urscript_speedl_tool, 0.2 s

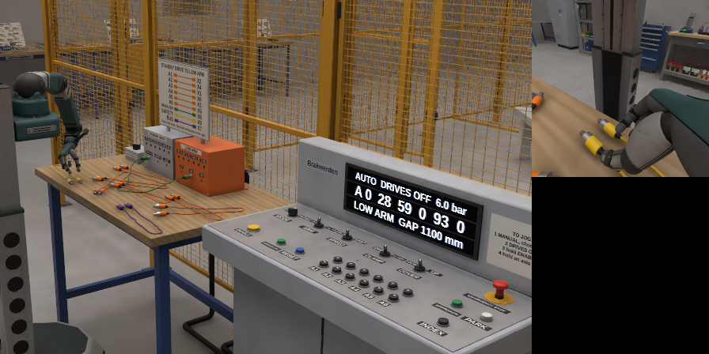R -862 923 3217, 47 80 -38, -63 0 -78, 18, tips 15 24 125, 15 70 125, 7 43 74. Base. Camera 1824, 0 28 96, 100 -2 0

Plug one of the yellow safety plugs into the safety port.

speedl(in_tool([0.046, -0.006, 0.120, -0.10, -0.06, 0.16]), a=5)
rq_move(209)
set_thumb([0.000, 0.000, 0.000])
set_index([0.000, 0.000, 0.000])
set_middle([0.000, 0.000, 0.000])
set_base([0.000, 0.000, 0.00])
